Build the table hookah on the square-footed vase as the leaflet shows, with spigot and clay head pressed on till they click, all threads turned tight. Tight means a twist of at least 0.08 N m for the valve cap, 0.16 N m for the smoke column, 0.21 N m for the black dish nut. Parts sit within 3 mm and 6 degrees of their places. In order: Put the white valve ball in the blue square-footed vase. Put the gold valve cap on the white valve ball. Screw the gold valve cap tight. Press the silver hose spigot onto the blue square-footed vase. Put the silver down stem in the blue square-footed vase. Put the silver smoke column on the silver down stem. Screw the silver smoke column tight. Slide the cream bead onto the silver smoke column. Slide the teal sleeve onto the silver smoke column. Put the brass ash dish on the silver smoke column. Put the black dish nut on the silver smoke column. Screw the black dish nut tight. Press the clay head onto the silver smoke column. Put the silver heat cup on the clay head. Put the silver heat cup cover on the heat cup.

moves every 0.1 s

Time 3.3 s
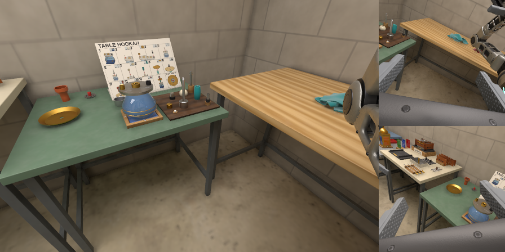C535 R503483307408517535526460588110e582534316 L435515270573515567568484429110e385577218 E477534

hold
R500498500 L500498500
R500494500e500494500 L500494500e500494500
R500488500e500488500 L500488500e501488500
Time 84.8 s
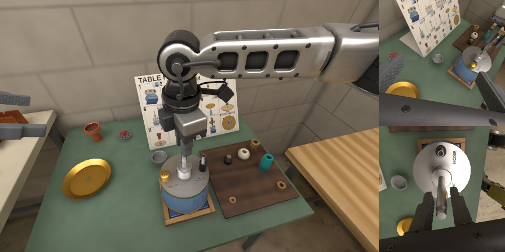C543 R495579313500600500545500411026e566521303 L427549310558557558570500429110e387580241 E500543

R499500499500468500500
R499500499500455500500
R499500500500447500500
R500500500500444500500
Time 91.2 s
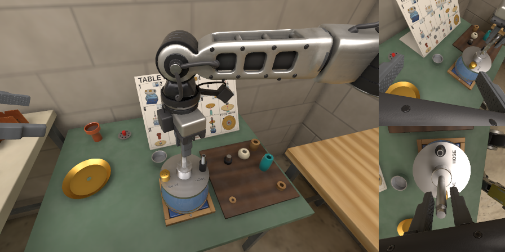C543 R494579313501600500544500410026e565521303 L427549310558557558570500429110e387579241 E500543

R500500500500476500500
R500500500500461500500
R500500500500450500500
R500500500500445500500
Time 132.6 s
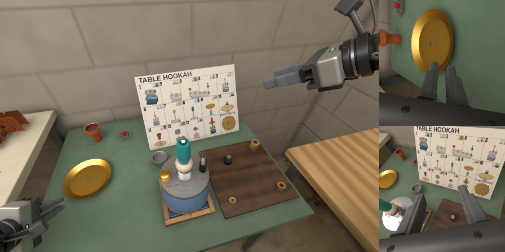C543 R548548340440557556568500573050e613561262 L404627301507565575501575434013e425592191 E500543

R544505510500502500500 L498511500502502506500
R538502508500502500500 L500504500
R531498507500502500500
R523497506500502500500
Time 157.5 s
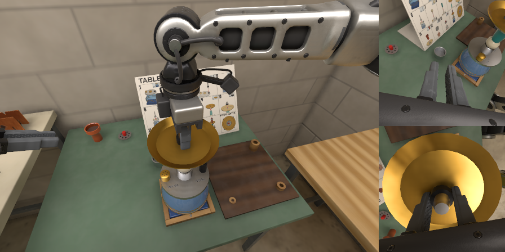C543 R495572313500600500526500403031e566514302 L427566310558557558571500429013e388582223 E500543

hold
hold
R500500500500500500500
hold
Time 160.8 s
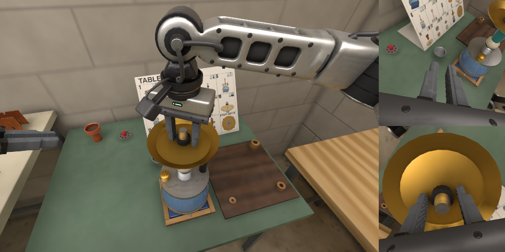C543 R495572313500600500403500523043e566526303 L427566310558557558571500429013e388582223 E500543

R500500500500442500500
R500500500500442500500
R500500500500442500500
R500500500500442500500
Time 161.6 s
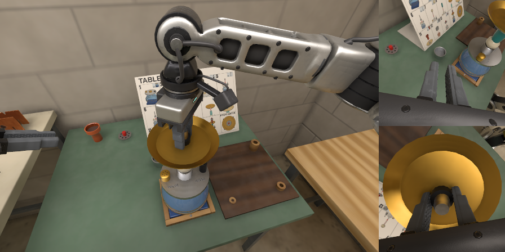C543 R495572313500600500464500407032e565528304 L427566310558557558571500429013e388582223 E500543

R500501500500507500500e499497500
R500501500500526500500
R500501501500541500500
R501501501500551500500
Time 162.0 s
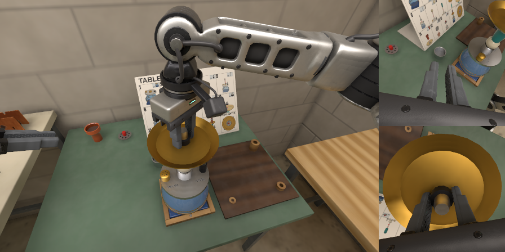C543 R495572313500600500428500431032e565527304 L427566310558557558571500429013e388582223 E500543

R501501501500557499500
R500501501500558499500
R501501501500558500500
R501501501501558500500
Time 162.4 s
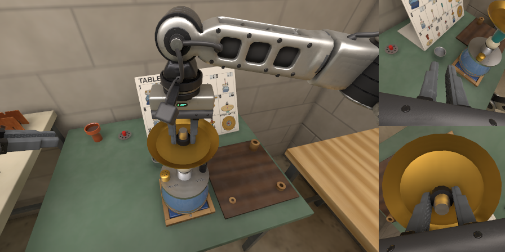C543 R495572313499600499400499509032e566526304 L427566310558557558571500429013e388582223 E500543

R501501501500559499500
R501501501500559499500
R501501501500558500500
R501501501500558500500e502493499
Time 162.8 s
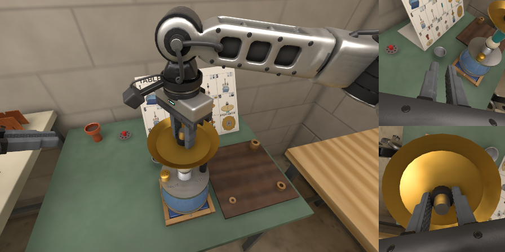C543 R495572313499600500442500581032e566525303 L427566310558557558571500429013e388582223 E500543

R501501501500558500500
R501501501500558499500
R501501500500558499500
R501501500500559499500
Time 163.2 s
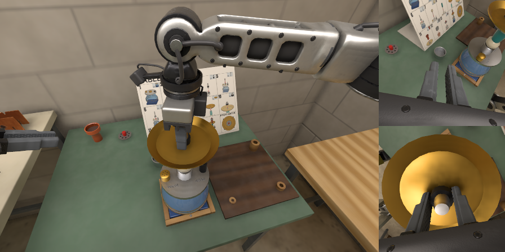C543 R495572313500600500524500597032e566523303 L427566310558557558571500429013e388582223 E500543

R501501500500559500500
R501501500500558500500
R501501500500558499500
R501501500500558499500
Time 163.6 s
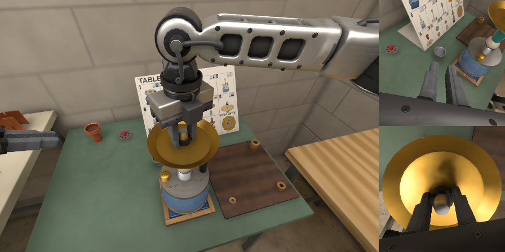C543 R495572313500600500589500545032e566521303 L427566310558557558571500429013e388582223 E500543

R501501500500558500500
R501501500500558500500
R501501500500558499500
R501501500500558499500
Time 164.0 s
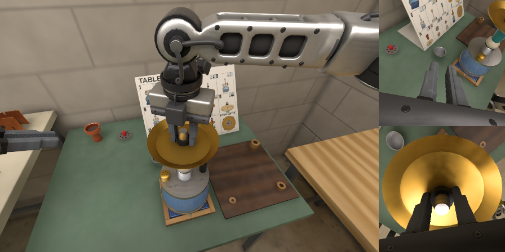C543 R495572313500600500592500462032e566519303 L427566310558557558571500429013e388582223 E500543

R501501500500558500500
R501501500500558500500
R501500500500554500500e500490498
R501500500500546500500
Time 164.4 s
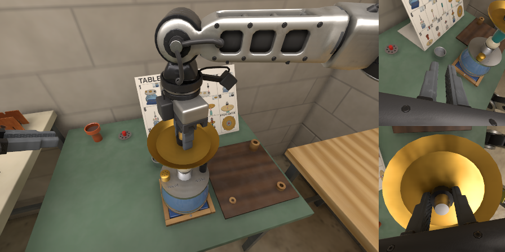C543 R495572313500600500536500407032e566516302 L427566310558557558571500429013e388582223 E500543

R501500500500531500500
R501500500500514499500
hold
hold
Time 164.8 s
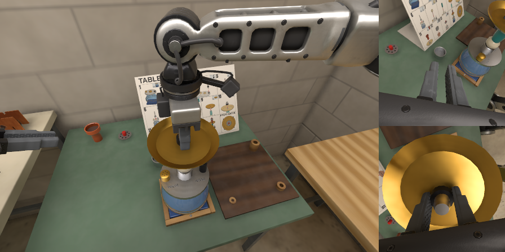C543 R495572313500600500516500401032e566515302 L427566310558557558571500429013e388582223 E500543

R501500500500499500512
hold
R500500500
hold
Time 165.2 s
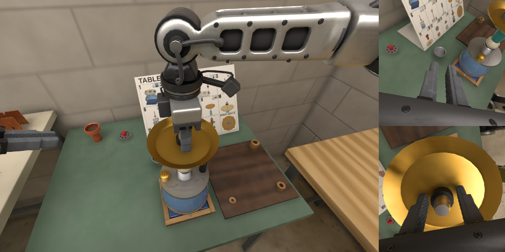C543 R495572313500600500517500401044e566515302 L427566310558557558571500429013e388582223 E500543

R499500500500496500500
R500500500500482500500
R500500500500466500500
R500500500500453500500
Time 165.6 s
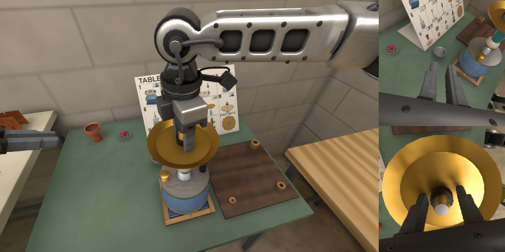C543 R495572313500600500549500413044e566516302 L427566310558557558571500429013e388582223 E500543

R500500501500446500500
R500500500500443500500
R500500500500442500500
R500500500500442500500
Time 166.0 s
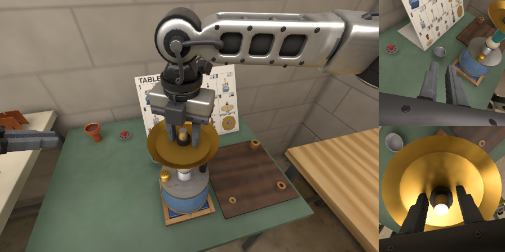C543 R495572313500600500598500479044e566519303 L427566310558557558571500429013e388582223 E500543

R500500500500442500500
R500500500500442500500
R500500500500441500500
R500500500500441500500
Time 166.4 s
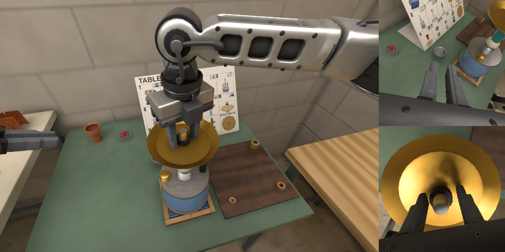C543 R495572313500600500579500561044e566521303 L427566310558557558571500429013e388582223 E500543

R500500500500442500500
R500500500500442500500
R500500500500442500500
R500500500500442500500
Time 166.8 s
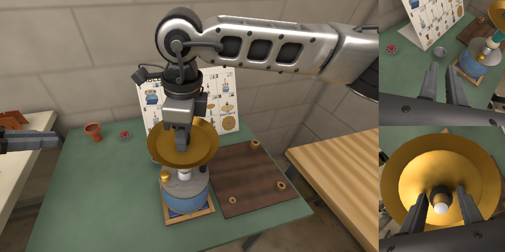C543 R495572313500600500505500600044e566523303 L427566310558557558571500429013e388582223 E500543

R500500500500442500500
R500501500500442500500
R500501500500442500500
R500500500500442500500
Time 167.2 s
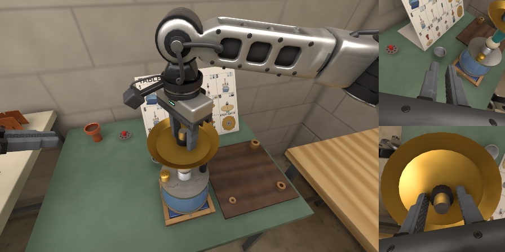C543 R495572313500600500428500569044e566525303 L427566310558557558571500429013e388582223 E500543

R500500500500442500500
R500500500500442500500
R500500500500442500500
R500500500500442500500
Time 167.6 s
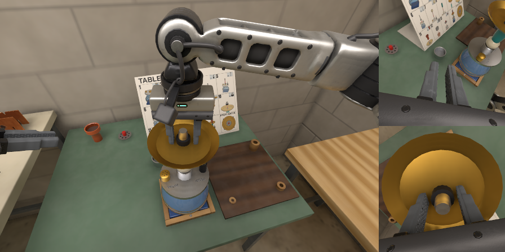C543 R495572313500600500400500490044e566527303 L427566310558557558571500429013e388582223 E500543

R500500500500441500500
R500500500500441500500
R500500500500444500500
R500500500500451500500
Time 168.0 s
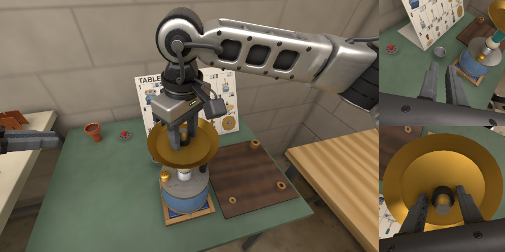C543 R495572313500600500441500419044e566528304 L427566310558557558571500429013e388582223 E500543

R500500500500461500460
R500500500500478499460
R500500501500492499469
hold
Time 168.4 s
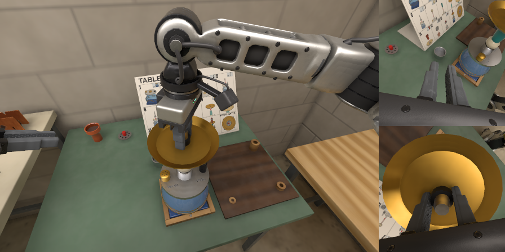C543 R495572313500600499466500406031e565528304 L427566310558557558571500429013e388582223 E500543

R500500500501504500500
R500500500500518500500
R500500501500533500500
R500500501500545500500e500496500
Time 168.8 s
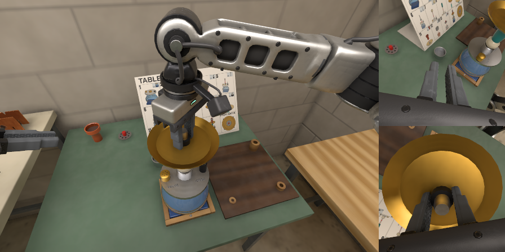C543 R495572313500600500437500423031e565528304 L427566310558557558571500429013e388582223 E500543

R500500501500553500500
R500500501500556500500
R500500501500556500500
R500500501500556500500
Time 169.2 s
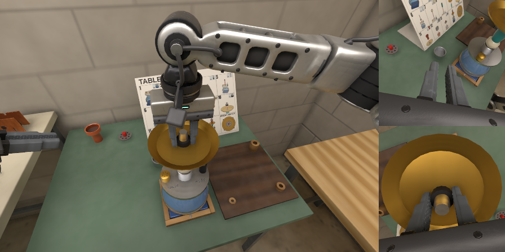C543 R495573313500600500400500493031e566528304 L427567310558557558571500429013e389582223 E500543

R501501501500557500500
R501501501500557500500
R501501501500556499500e502493499
R501501501500556500500
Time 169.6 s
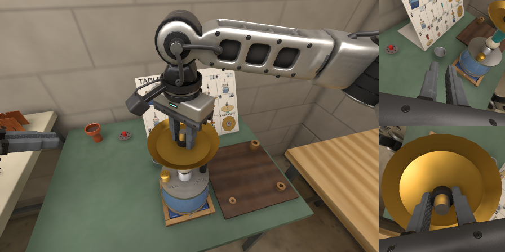C543 R495572313500600500427500569031e566525304 L427567310558557558571500429013e388582223 E500543

R501501501500557500500
R501501501500557500500
R501501501500557500500
R501501501500557500500
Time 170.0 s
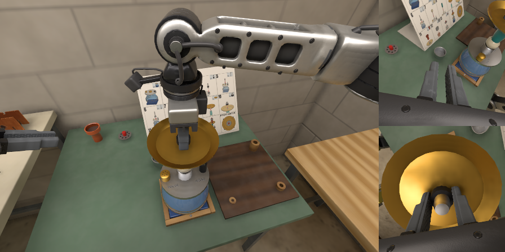C543 R495572313500600500492500600031e566524303 L427566310558557558571501429013e388582223 E500543

R501501500500557500500
R501501500500556500500
R501501500500556500500
R501501500500557500500
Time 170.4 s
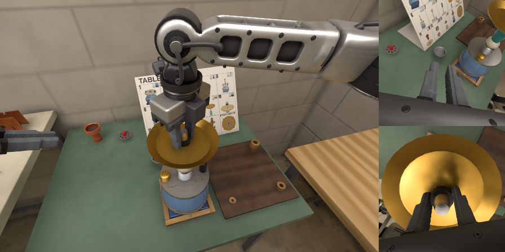C543 R495572313500600500568500573031e566522303 L427566310558557558571500429013e388582223 E500543

R501501500500557500500
R501501500500556500500
R501501500500556500500
R501501500500557500500
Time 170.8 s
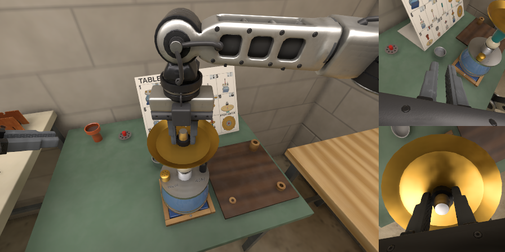C543 R495572313500600500599500489031e566520303 L427566310558557558571500429013e388582223 E500543

R501501500500555500500e499493499
R501501500500549500500
R500501500500539500500
R500501499500523500500
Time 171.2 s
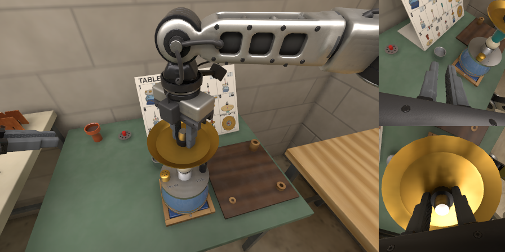C543 R495572313500600500573500432031e566518302 L427566310558557558571500429013e388582223 E500543

hold
hold
R500501499500502500500
R500501499500508500500
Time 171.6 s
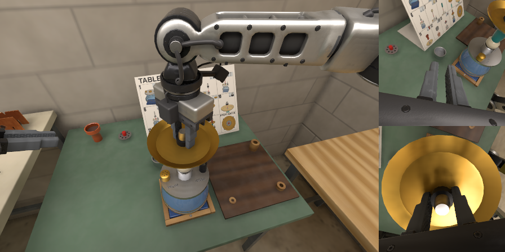C543 R495572313500600500570500429031e566518302 L427566310558557558571500429013e388582223 E500543

R500501499500514500500
R500501500500517500500
R500501500500517500500
R500501500500512500500
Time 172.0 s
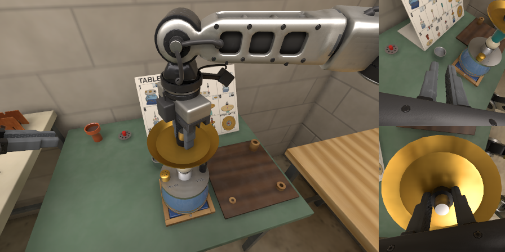C543 R495572313500600500553500415031e566517302 L427566310558557558571500429013e388582223 E500543

hold
hold
R500501500500502500516
hold
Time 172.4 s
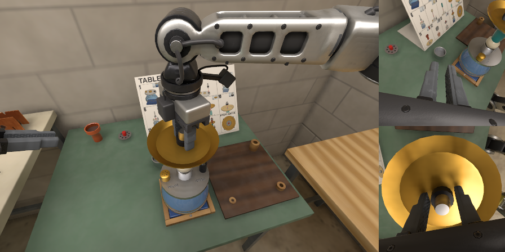C543 R495572313500600500551500414039e566517302 L427566310558557558571500429013e388582223 E500543

hold
hold
hold
hold
R502493502504490503500 L496507509500499500500
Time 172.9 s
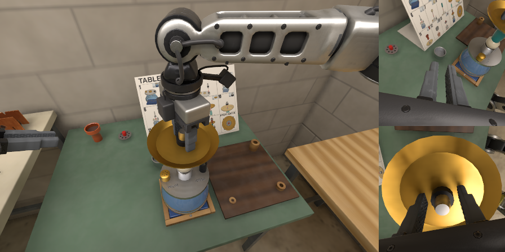C543 R495572313500600501551501414047e566517302 L427566310558557558571500429013e388582223 E500543

R505484505508481506500 L490515519500498500500
R512479511511475508500 L485522529500497500500
R521479517512472507500 L481527534501496500500
R530481522514472507500 L479530538501495500500
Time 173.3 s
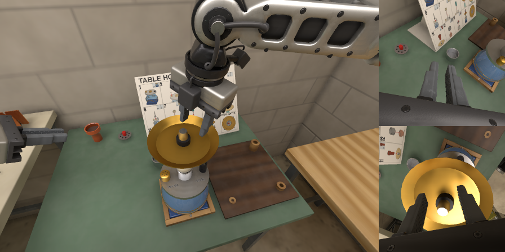C543 R502563319486598515578520441047e578516299 L420577323555557561574500432013e388582227 E500543

R536484525515473506500 L478531540501494500540
R541487527516474504500 L477531540501494500540
R543489529516475503500 L475531540501493499540
R544491529516476502500 L474531541501492499527e510507524
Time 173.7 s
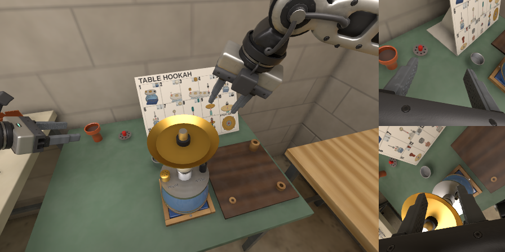C543 R517558329473592527591534475047e598520289 L412588338551556565579500438070e390584235 E500543

R544492529516478501500 L474530541502491500500e512507526
R545493529517479501500 L473529541502489500500e512506526
R545493529518479500500 L472529540502487499500
R545493529518480499500 L473529540502486499500
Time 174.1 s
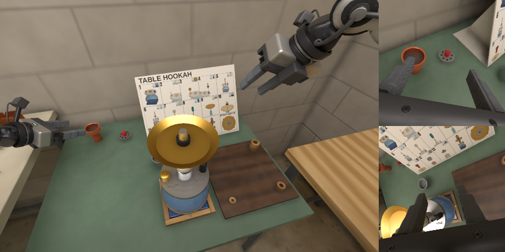C543 R539555343460582540592536518047e612526276 L399603357540553575588500453080e395586246 E500543

R544493528519480499500 L476529539502485499500
R544493528521480498500 L482528535502485499500
R543493528522481497500 L489526529502486499500
R539493525522483496500e509506485 L495522523502489500500
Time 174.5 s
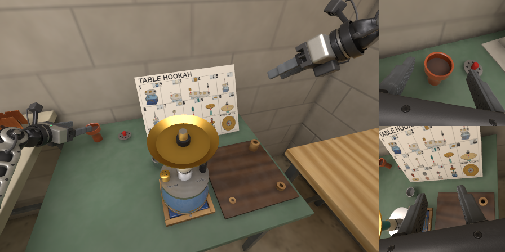C543 R555552354450571549584524549047e618530266 L392613370527551582595500469080e401587257 E500543

R534493522522484496500e506504488 L499517517501492500500
R527493517520486496500 L500509509
R520493513517489497500
R511496508511493498500
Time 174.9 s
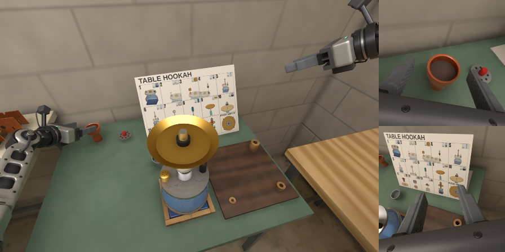C543 R568549362442558558572502570047e620533263 L392618375521550584597500476080e404588260 E500543

hold
hold
hold
hold
hold
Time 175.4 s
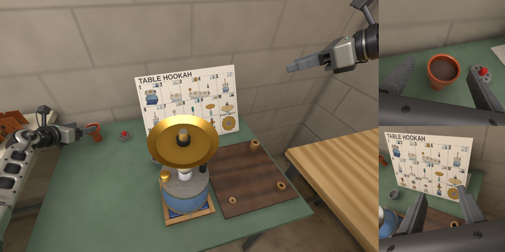C543 R569549362442557558571500571047e620533263 L392618375521550584597500476080e404588260 E500543

L504508505
L508516510
L508519513
L505515512
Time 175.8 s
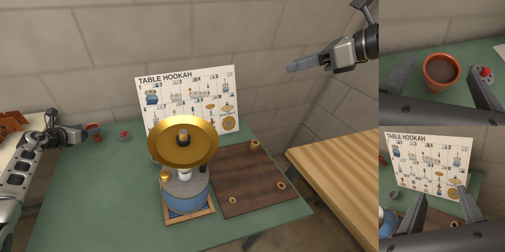C543 R569549362442557558571500571047e620533263 L395623378521550584597500476080e407587264 E500543

L503511509
L503508506
L501504503
L500501501
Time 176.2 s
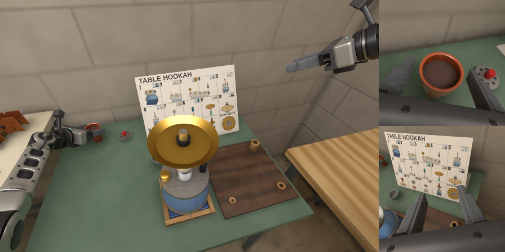C543 R569549362442557558571500571047e620533263 L396627381521550584597500476080e409586268 E500543

hold
L500500500500500500460
L500501500500500500460
L500500500500500500460
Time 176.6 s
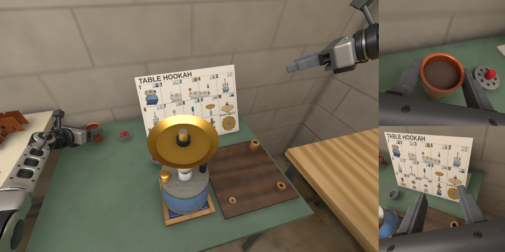C543 R569549362442557558571500571047e620533263 L396627381521550584597500476059e409586269 E500543

L500500500500500500490
L500500500500500500490
L500500500500500500490
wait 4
L502489498500503500500
L506476496500506500500
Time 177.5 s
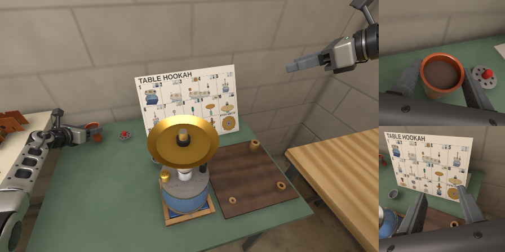C543 R569549362442557558571500571047e620533262 L396624380523550583596500473059e409586268 E500543

L515464491501509500500e492504488
L524459486501510500500
L529457482500510500500
L532456480500509500500
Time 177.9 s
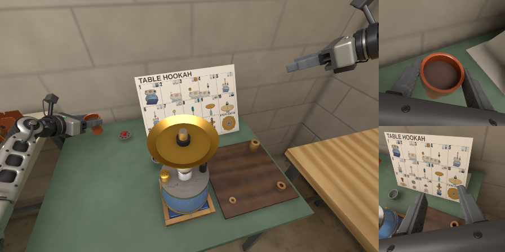C543 R569549362442557558571500571047e620533263 L405609375533550580592501462059e404587261 E500543

L534458478500509499500
L536459477500509499500e494502489
L537460477500508499500e497501492
L537461477500507500500
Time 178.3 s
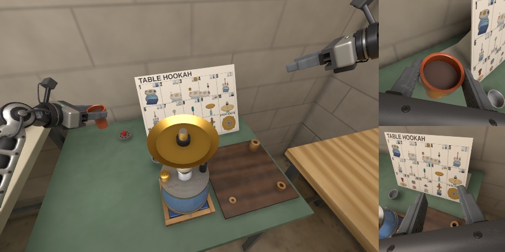C543 R569549362442557558571500571047e620533263 L422589364543550575587500450059e401588256 E500543

L538462476500507500500
L539463476501507499500
L539464476501508499500
L540465475500508500500
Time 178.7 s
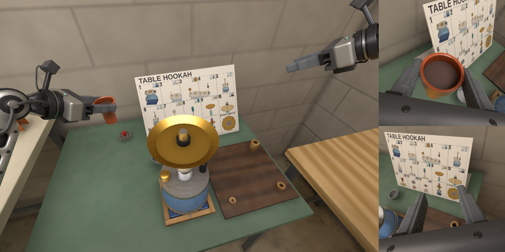C543 R569549362442557558571500571047e620533263 L438574354551550570581501441059e400587255 E500543

L540466474500507500500e503497511
L540467474500507499500
L542468474500507499500
L542469473500508500500
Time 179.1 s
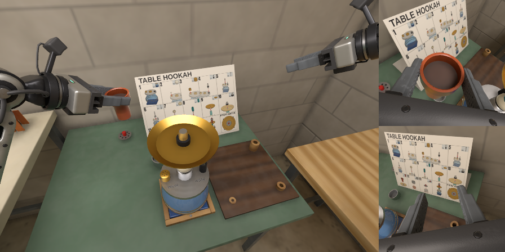C543 R569549362442557558571500571047e620533263 L456560342557550565575500433059e401585261 E500543

L542470472500508500500
L543472472500508499500
L544474472500508499500e517493527
L544476471500509500500e521492528
